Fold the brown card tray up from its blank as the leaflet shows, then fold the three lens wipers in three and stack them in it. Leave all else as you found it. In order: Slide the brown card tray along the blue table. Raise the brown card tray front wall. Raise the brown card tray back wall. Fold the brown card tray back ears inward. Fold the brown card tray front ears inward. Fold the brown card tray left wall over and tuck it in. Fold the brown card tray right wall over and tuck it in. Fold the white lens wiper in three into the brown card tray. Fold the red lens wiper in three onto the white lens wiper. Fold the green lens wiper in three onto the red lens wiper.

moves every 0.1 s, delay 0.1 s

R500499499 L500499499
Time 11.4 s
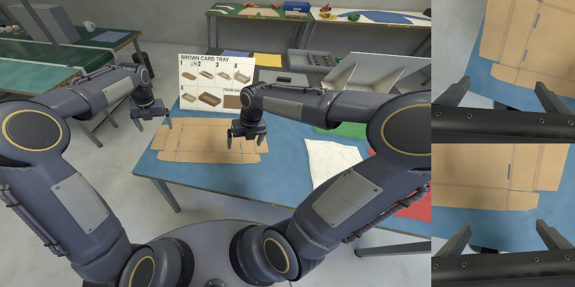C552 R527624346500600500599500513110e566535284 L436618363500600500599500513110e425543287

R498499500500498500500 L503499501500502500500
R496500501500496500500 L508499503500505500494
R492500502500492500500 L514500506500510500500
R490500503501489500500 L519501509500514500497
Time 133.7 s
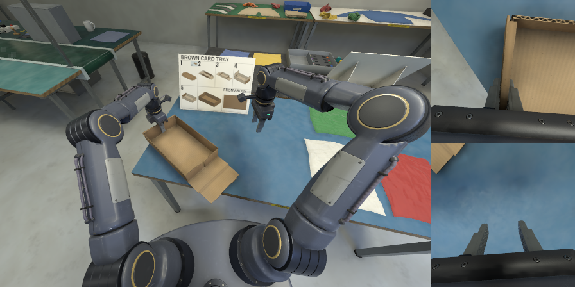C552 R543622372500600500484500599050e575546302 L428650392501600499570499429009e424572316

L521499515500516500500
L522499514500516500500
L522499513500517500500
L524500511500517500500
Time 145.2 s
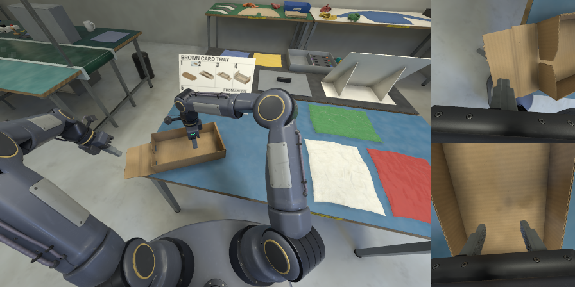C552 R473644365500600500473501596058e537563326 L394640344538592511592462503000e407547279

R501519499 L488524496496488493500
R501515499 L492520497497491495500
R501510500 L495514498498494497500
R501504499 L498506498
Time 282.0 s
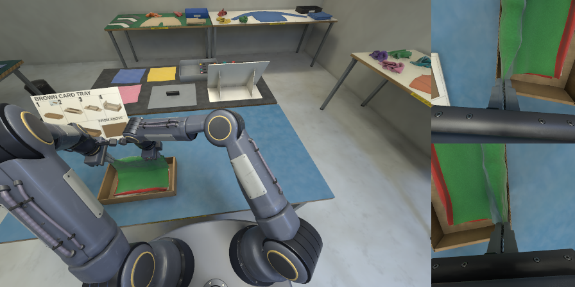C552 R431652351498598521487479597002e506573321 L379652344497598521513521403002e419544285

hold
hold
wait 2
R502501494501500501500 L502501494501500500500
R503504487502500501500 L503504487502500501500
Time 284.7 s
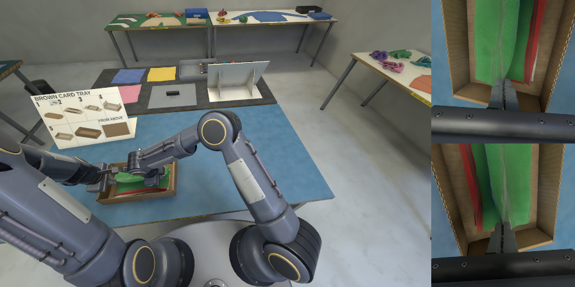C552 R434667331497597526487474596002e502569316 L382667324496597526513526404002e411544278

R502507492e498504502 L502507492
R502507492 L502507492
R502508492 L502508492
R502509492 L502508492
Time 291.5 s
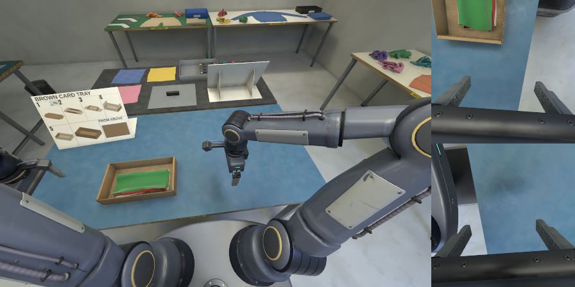C552 R515631322500600500487500599110e576538285 L357632299500600500514500401108e417537264

R534497499 L489495489
R531497499 L490496490
R527498499 L491496491
R520499499 L494497493
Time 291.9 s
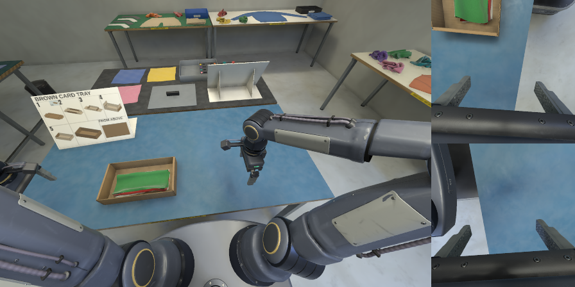C552 R529630322500600500487500599110e577535271 L352630295500600500514500401108e415537264

R514499499 L496498494
R508499499
hold
hold
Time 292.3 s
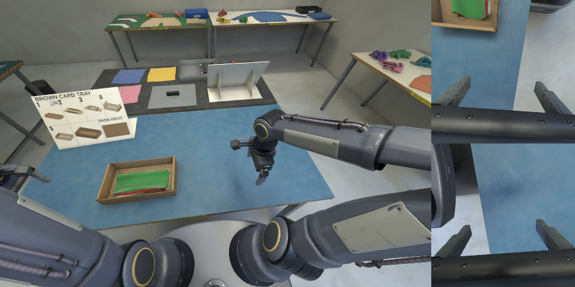C552 R535629322500600500487500599110e576534266 L350630293500600500514500401108e414537264

hold
hold
hold
R500500499 L500499499
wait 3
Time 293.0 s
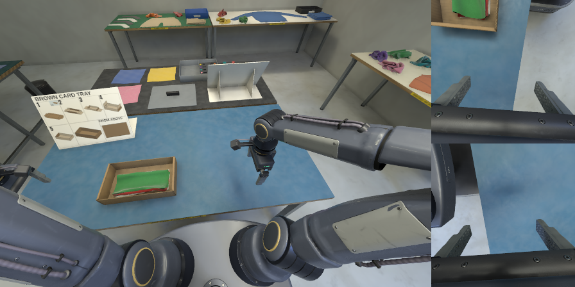C552 R535629322500600500487500599110e576534266 L350630294500600500514500401108e414537264

hold
hold
hold
hold
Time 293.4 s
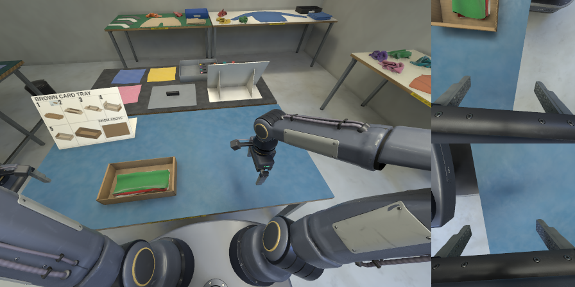C552 R535629322500600500487500599110e576534266 L350630294500600500514500401108e414537264

hold
hold
hold
hold
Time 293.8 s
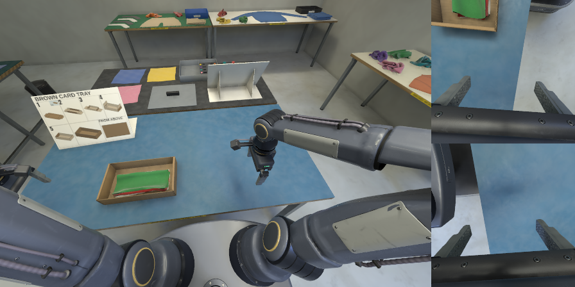C552 R535629322500600500487500599110e576534266 L350630294500600500514500401108e414537264

done
